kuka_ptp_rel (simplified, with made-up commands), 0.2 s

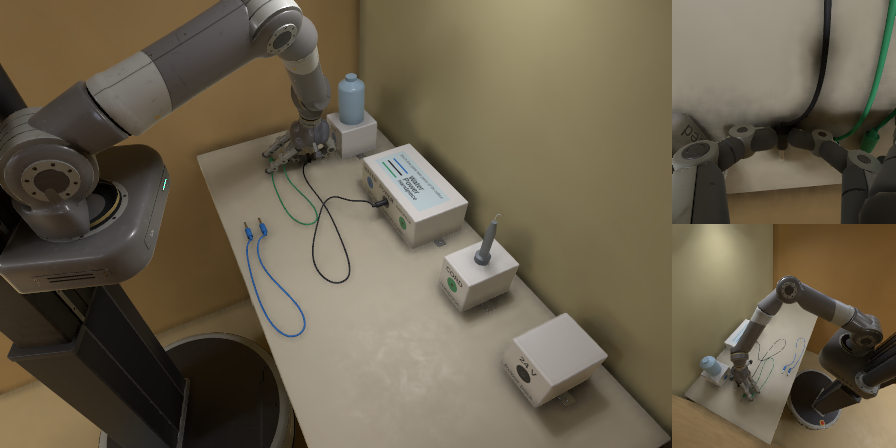R joints -23 67 33 89 -42 29 -129, 442 503 5, -9 28 -96, -99 -13 5, 10, tips 0 -19 158, 30 125 157, 0 14 161, -30 124 157. Torso joints 893. Base. Camera 441 -551 816, 5 69 -72, 99 -11 -3

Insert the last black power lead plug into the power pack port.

GRIP(0.0)
SET_thumb({thumb_x 0.0, thumb_y 7.9, thumb_z -6.1})
SET_index({index_x 0.0, index_y -3.6, index_z 3.1})
SET_middle({middle_x 0.0, middle_y -16.4, middle_z -11.0})
SET_ring({ring_x 0.0, ring_y -4.4, ring_z 3.4})
